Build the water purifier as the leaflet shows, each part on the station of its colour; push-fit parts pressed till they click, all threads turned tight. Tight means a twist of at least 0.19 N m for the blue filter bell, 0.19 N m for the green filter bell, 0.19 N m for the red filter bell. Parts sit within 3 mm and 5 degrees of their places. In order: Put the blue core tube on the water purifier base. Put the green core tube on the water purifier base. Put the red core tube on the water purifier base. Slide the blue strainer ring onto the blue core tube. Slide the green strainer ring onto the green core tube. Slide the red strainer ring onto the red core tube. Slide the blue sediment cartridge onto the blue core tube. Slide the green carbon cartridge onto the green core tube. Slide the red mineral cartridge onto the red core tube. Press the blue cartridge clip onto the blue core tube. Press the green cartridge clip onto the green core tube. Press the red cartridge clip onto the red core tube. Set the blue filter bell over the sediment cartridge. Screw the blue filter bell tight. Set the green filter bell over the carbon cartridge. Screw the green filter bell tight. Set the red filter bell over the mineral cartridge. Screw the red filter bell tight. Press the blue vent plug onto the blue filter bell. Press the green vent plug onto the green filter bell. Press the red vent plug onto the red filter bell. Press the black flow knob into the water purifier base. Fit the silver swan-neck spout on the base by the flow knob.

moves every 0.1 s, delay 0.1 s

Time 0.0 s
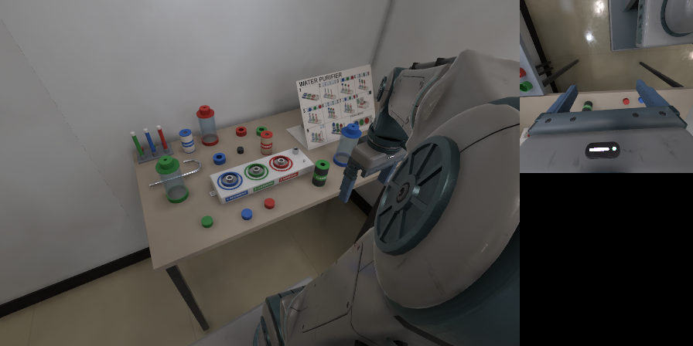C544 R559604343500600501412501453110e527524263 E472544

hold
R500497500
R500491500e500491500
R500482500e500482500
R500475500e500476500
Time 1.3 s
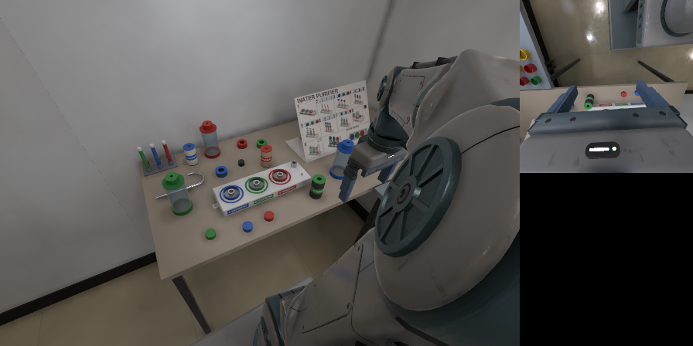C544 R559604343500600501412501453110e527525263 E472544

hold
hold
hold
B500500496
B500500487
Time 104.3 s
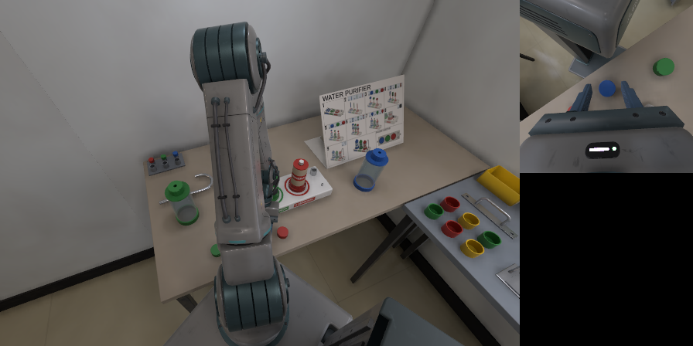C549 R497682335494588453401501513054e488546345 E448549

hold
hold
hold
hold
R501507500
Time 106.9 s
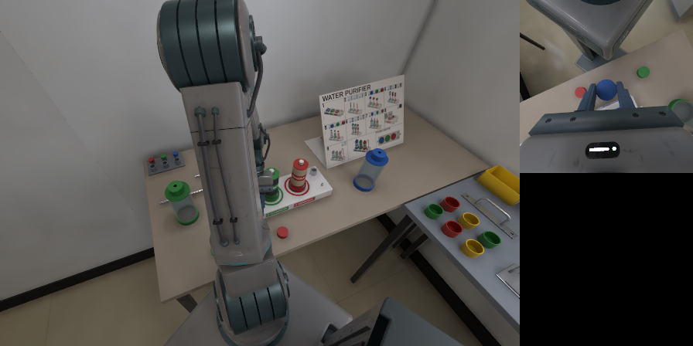C549 R494653345504588454400500492037e486530321 E448549

R482473544499484500500
R483478542499486500500
R485487535500488500500
R488497527500492500500
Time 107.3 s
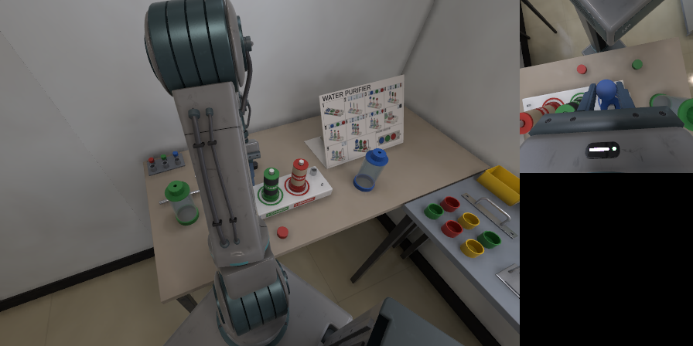C549 R487640363515588455405500468037e481532323 E448549

R493507517500496500500
R496514509
R499511503
hold
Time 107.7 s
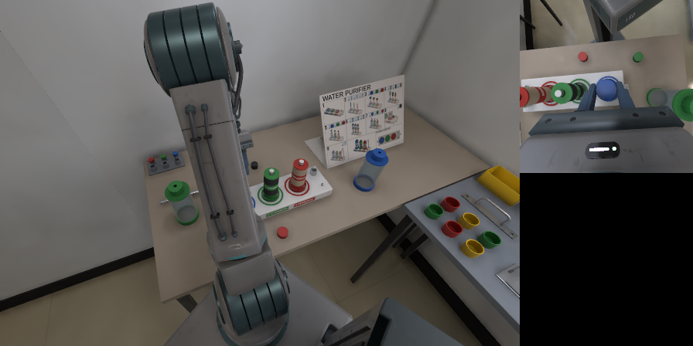C549 R484642369517588456407500463037e479534328 E448549

R500500500
hold
hold
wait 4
R501503499
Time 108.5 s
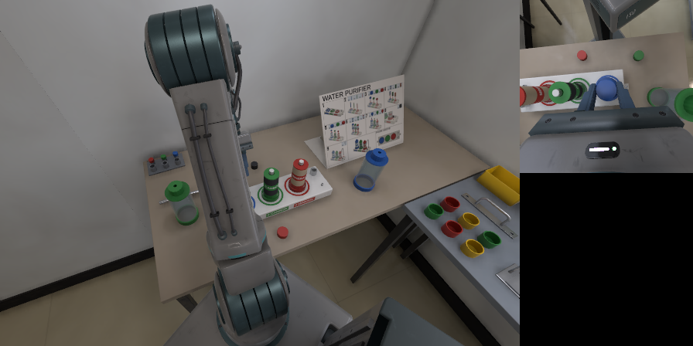C549 R484643370517588456407500463037e479535328 E448549

R501505498
R501505499
R500504500
R500505500
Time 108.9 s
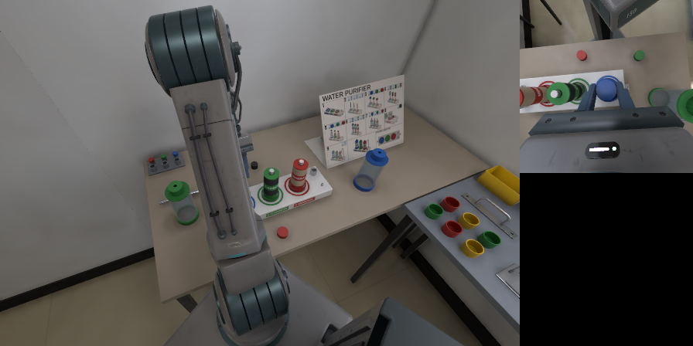C549 R484645369517588456407500463037e479535329 E448549

R500505500
R500504500
R500503500501500500500
hold
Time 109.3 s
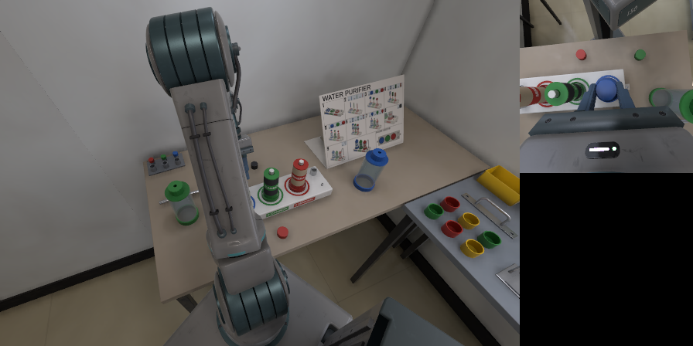C549 R484647369517588456407500463037e479536330 E448549

hold
R500500500
hold
R500501500
R500503500
R500507500
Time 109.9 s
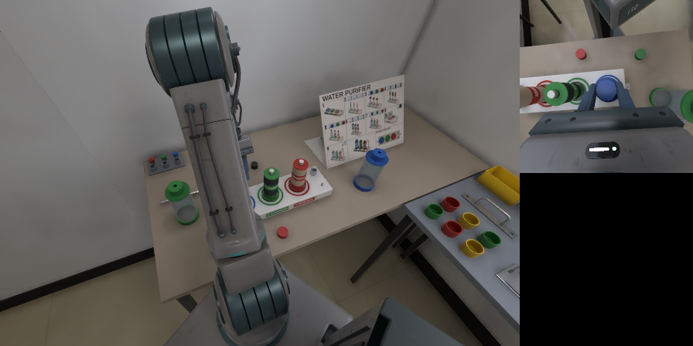C549 R484648369517589457407500463037e479536330 E448549

R500509500
R500510500
R500514500
R500519500
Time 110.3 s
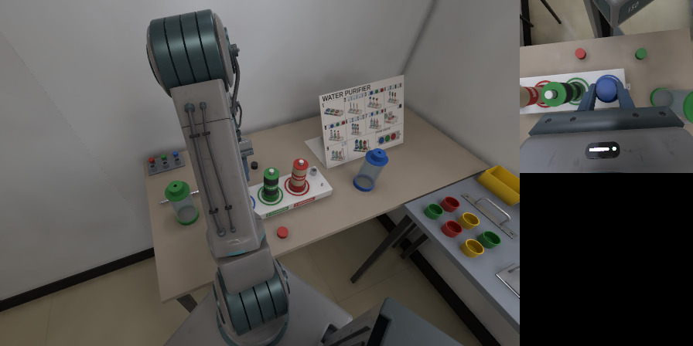C549 R484649370517588457407500463037e478537332 E448549

R500519500
hold
R500516500501499500500
hold
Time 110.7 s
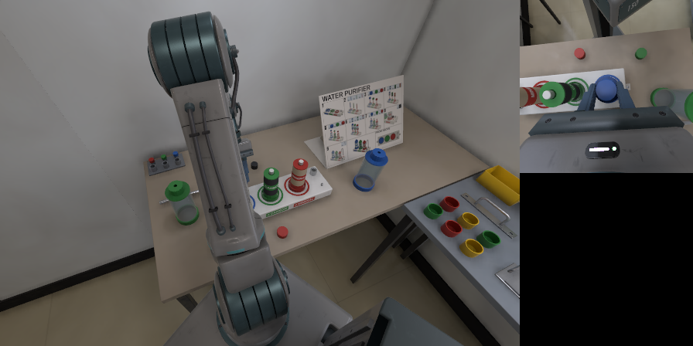C549 R484650370517588456407500463036e478538334 E448549

R500515500
R500507500
R500500500
R500498500
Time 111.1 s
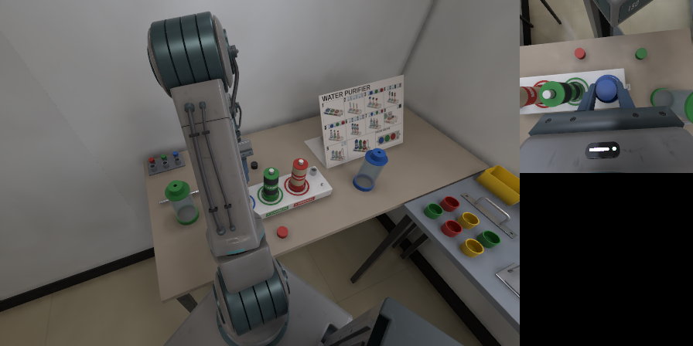C549 R484650370518588456407500463036e478537332 E448549

hold
hold
R500498500500500500516
hold
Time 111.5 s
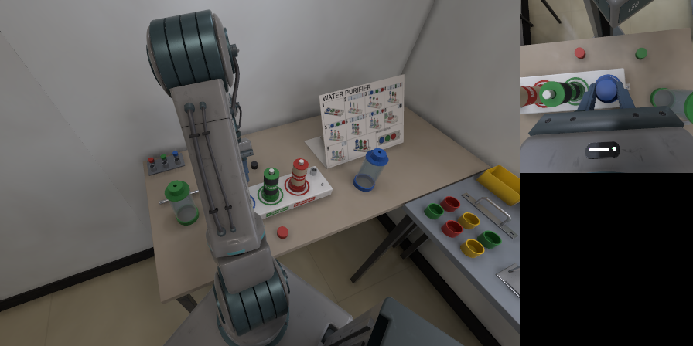C549 R484650369517588456407500463036e478537331 E448549

hold
hold
R500498500
R500487500
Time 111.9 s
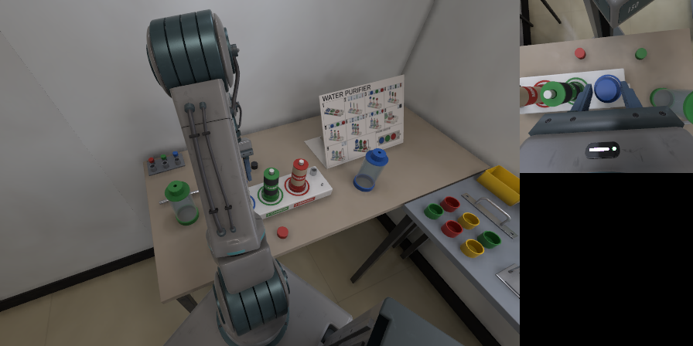C549 R484650369517588456407500463052e478537331 E448549

R500475498
R499474492500500500503
R498482485
R497497476
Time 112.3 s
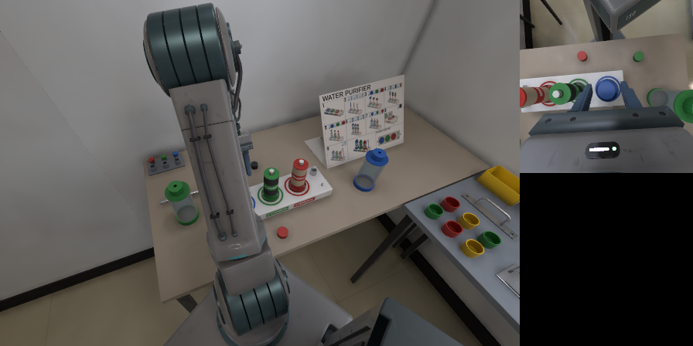C549 R484642368517588457407500463052e480533326 E448549

R496508467
R493518459500500500503
R491524454500500500503
R488529453
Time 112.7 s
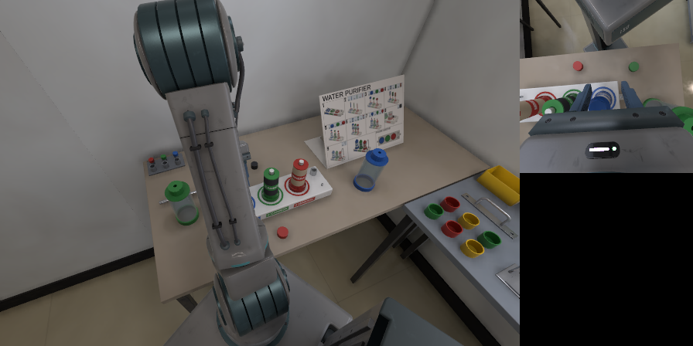C549 R482644356517588457407500463055e480530319 E448549

R486530456
R482532462
R479535469
R476540478
